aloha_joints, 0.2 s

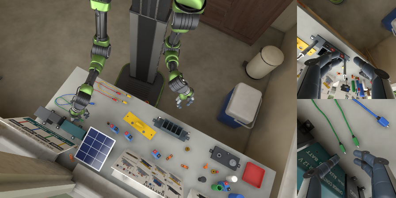R joints -6 13 85 -25 -66 -132, 608 -199 823, 4 6 -100, -81 59 0, 34, tips 0 -26 145, 12 25 146, -12 25 147. L joints 20 -18 135 -46 -105 -92, 322 399 941, 21 16 -97, -49 87 3, 34, tips 0 26 146, 12 -25 147, -12 -25 147. Torso joints 657. Base. Camera 843 241 2175, -36 -5 -93, -33 94 8
[0.346, -0.312, 2.362, -0.795, -1.828, -1.612, 0.27, 0.000, 0.026, 0.146, 0.012, -0.025, 0.147, -0.012, -0.025, 0.147, -0.109, 0.221, 1.476, -0.443, -1.148, -2.310, 0.27, 0.000, -0.026, 0.145, 0.012, 0.025, 0.146, -0.012, 0.025, 0.147, 0.657, 0.000, 0.000, 0.000]

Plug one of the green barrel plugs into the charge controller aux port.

[0.346, -0.313, 2.362, -0.795, -1.827, -1.612, 0.27, 0.000, 0.026, 0.146, 0.012, -0.025, 0.147, -0.012, -0.025, 0.147, -0.085, 0.228, 1.392, -0.480, -1.087, -2.237, 0.27, 0.000, -0.026, 0.145, 0.012, 0.025, 0.146, -0.012, 0.024, 0.147, 0.657, 0.000, 0.000, 0.000]
